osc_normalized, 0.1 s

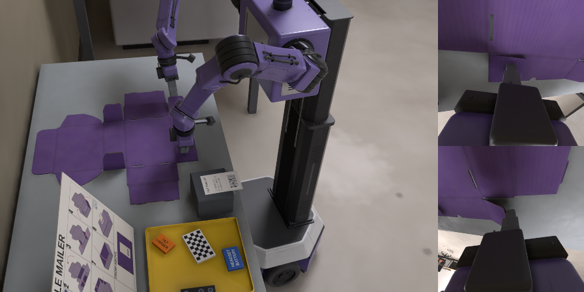R 369 -169 39, -7 26 -96, -6 -96 -26, 0. L 403 110 21, -3 -26 -96, -13 -96 26, 0. Base. Camera 665 1267 1147, -23 -69 -68, -95 30 2

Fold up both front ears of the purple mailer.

[0.002, 0.014, 0.016, 0.039, -0.048, -0.026, 1.00, 0.000, 0.000, 0.000, 0.000, 0.000, 0.000, 0.99, 0.000, 0.000, 0.000]
